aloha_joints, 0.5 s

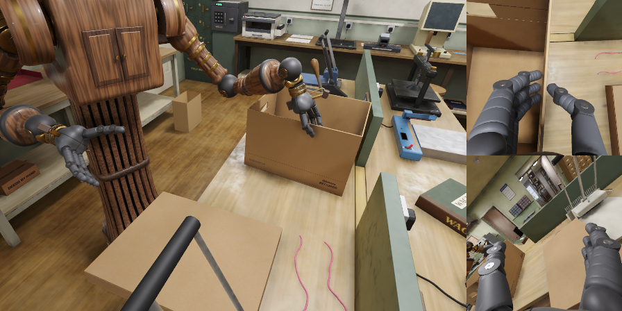R joints -40 25 144 25 -15 120, 428 -194 1117, 93 36 -7, 26 -77 -58, 126, tips 0 -76 145, 23 74 147, 0 73 147, -23 74 147. L joints 23 31 98 22 -92 110, 640 453 1045, 47 16 -87, 33 -95 0, 10, tips 0 14 145, 23 -13 146, 0 -14 146, -23 -11 147. Torso joints 857. Camera 1058 -345 1506, -59 58 -56, 68 73 3
[0.409, 0.545, 1.703, 0.379, -1.609, 1.925, 0.08, 0.000, 0.014, 0.145, 0.023, -0.013, 0.146, 0.000, -0.014, 0.146, -0.023, -0.011, 0.147, -0.690, 0.430, 2.507, 0.428, -0.257, 2.095, 1.00, 0.000, -0.076, 0.145, 0.023, 0.074, 0.147, 0.000, 0.073, 0.147, -0.023, 0.074, 0.147, 0.857]

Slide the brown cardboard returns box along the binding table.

[0.410, 0.543, 1.701, 0.378, -1.607, 1.924, 0.01, 0.000, 0.012, 0.145, 0.023, -0.007, 0.146, 0.000, -0.007, 0.147, -0.023, -0.008, 0.146, -0.689, 0.429, 2.507, 0.429, -0.258, 2.094, 1.00, 0.000, -0.075, 0.145, 0.023, 0.074, 0.147, 0.000, 0.073, 0.147, -0.023, 0.073, 0.147, 0.857]
